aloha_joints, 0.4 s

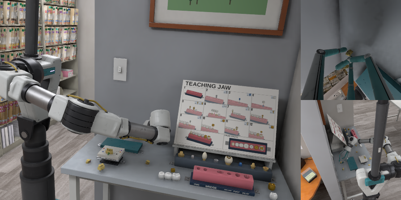R joints 87 14 -108 69 -35 64 -52, 477 201 11, -50 61 -62, -28 -79 -55, 42, tips 0 -22 199, -34 -20 146, -17 10 200. Torso joints 272. Camera 881 -980 579, -28 92 -28, 95 31 6
[1.526, 0.251, -1.879, 1.210, -0.607, 1.111, -0.905, 0.24, 0.000, -0.022, 0.199, -0.034, -0.020, 0.146, -0.017, 0.010, 0.200, 0.272]

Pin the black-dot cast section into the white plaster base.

[1.523, 0.250, -1.879, 1.215, -0.611, 1.102, -0.903, 0.22, 0.000, -0.020, 0.200, -0.034, -0.020, 0.146, -0.014, 0.008, 0.201, 0.272]
